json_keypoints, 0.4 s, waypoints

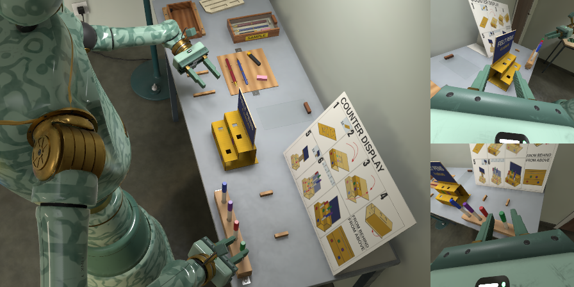R 320 -347 168, 80 32 -51, 38 -92 1, 36. L 449 204 169, 34 -91 -25, -94 -35 -1, 50. Base. Camera 113 -744 1268, 20 53 -82, 94 -35 0
{"right": {"points": [224.8, -385.5, 229.5, 309.7, -320.7, 167.9, 331.2, -372.6, 168.7]}, "left": {"points": [408.7, 312.8, 199.0, 416.3, 191.7, 168.6, 482.3, 216.1, 169.2]}, "base": [0.0, 0.0, 0.000]}

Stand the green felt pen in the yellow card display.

{"right": {"points": [246.3, -375.0, 192.1, 331.8, -311.0, 130.6, 352.9, -363.0, 131.4]}, "left": {"points": [409.2, 312.7, 198.6, 416.7, 191.6, 168.3, 482.7, 216.0, 168.8]}}
